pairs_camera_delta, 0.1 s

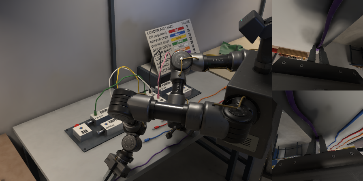R 289 222 1516, 51 42 75, -63 -41 66, 12. L -133 399 1228, -55 83 -1, 63 41 -66, 12. Base. Camera 1002, 0 -85 -53

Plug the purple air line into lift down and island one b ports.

R: position x=-1 y=-1 z=+0 rotation rx=+0.0 ry=-0.2 rz=+0.2 grip=-12 | L: position x=+0 y=-1 z=+0 rotation rx=+0.1 ry=+0.1 rz=-0.2 grip=-12 | base forward=+0 left=+0 turn_left=+0.0
